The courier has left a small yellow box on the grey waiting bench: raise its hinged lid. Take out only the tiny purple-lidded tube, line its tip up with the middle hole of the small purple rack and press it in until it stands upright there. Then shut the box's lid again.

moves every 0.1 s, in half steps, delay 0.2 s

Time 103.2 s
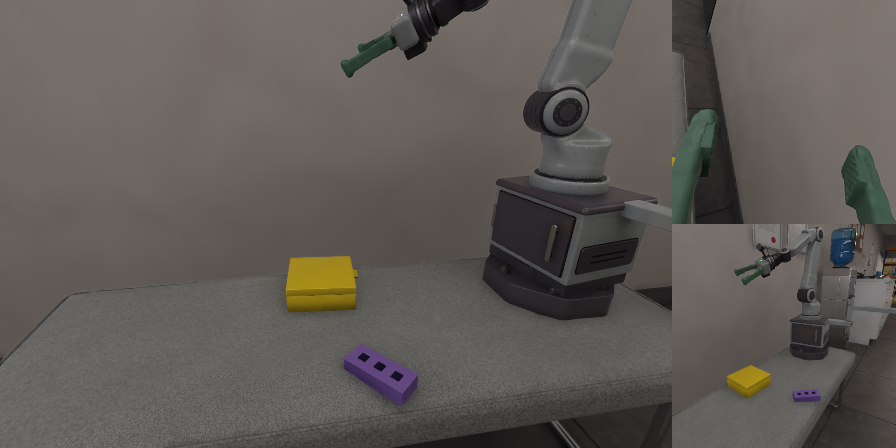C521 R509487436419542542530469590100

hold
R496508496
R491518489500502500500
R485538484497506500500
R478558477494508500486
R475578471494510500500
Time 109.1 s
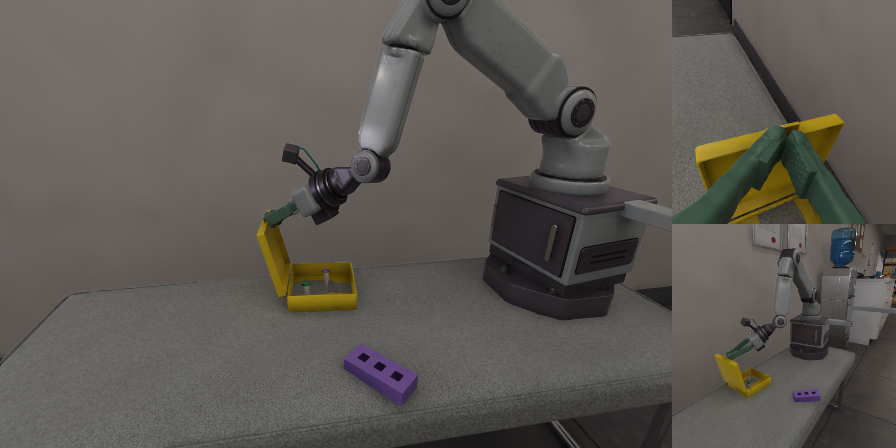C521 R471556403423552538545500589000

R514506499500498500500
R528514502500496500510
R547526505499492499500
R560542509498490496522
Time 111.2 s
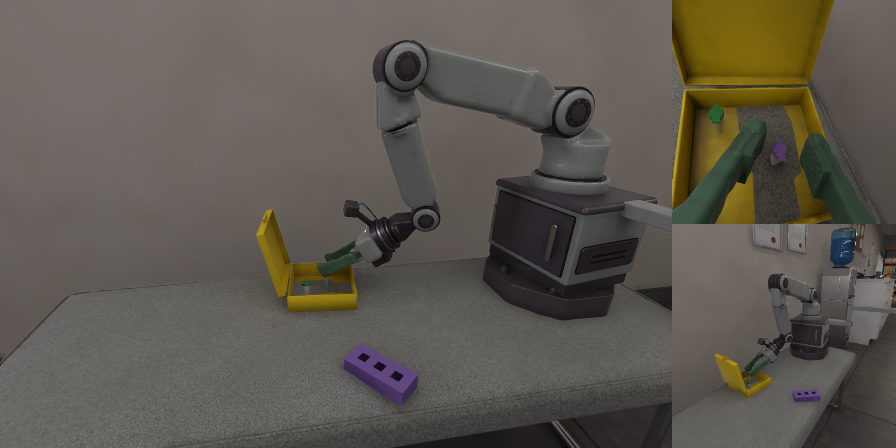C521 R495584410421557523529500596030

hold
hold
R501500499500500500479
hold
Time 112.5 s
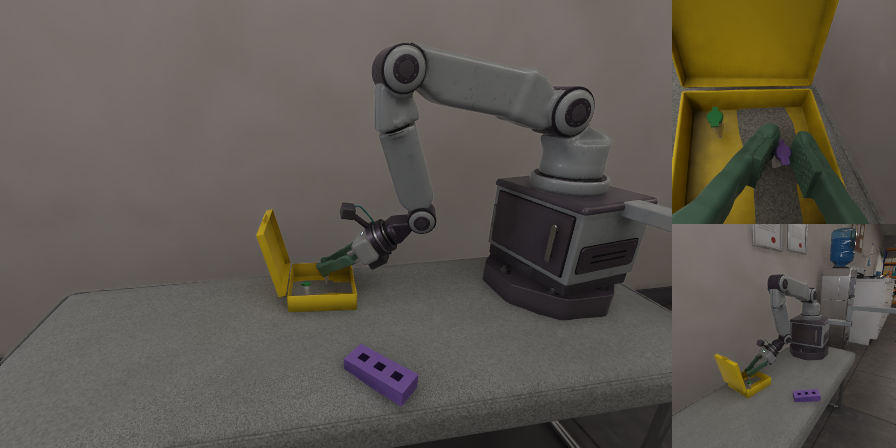C521 R494582409421557522527500596010

R528460411500486500500
R532472401500484500500
R532484398500484500500
R533494397500484500500
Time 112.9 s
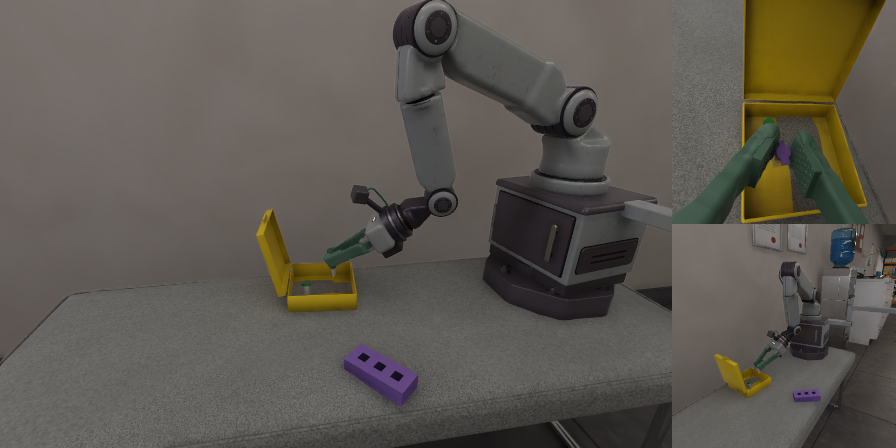C521 R500572392419557515518500598010

R533500397500484500500
R533508397500484500500
R533514397500484500500
R532522407500486500500
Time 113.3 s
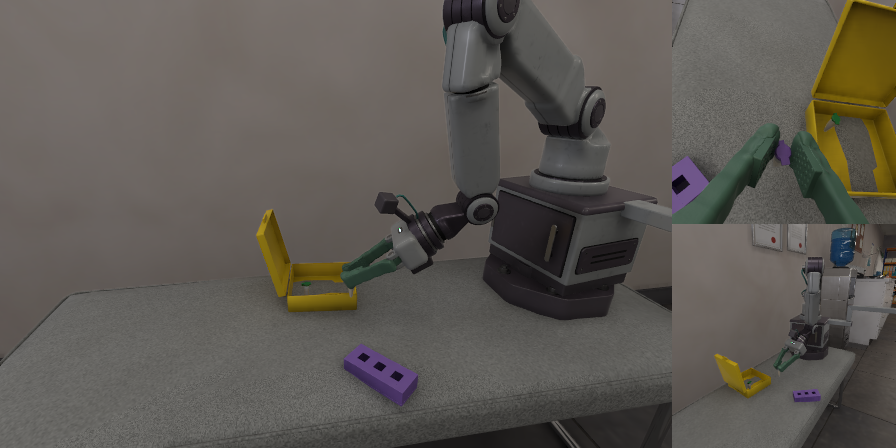C521 R507571370418557505506500600010

R525526423499488499500
R518528448
R509524470500496500500
R504516487
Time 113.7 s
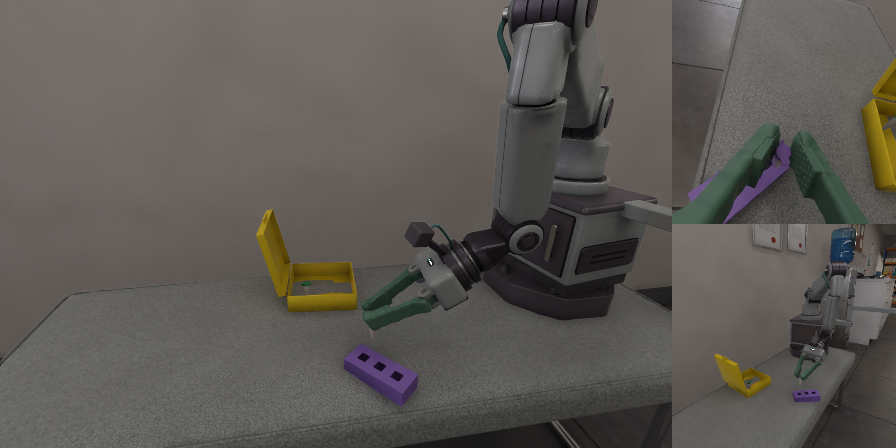C521 R513575351418557497497500600010

hold
hold
hold
R503508500
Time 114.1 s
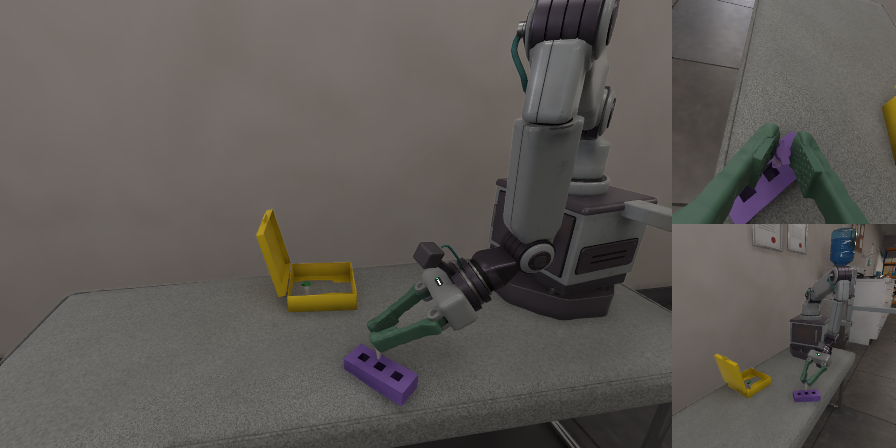C521 R514578349418557497496500600010

R506516497
R504520498
R501520499
R500520500
R500520500
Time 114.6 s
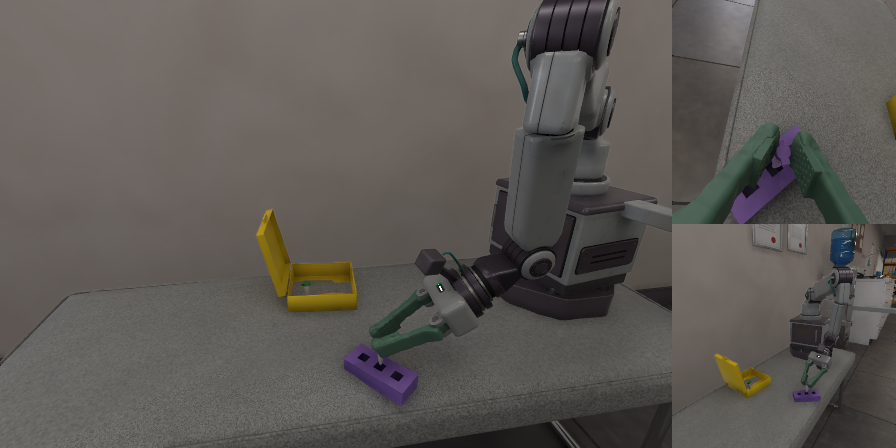C521 R515582349418557497496500600010

R500516500
R500512500
R500510500
R500510500
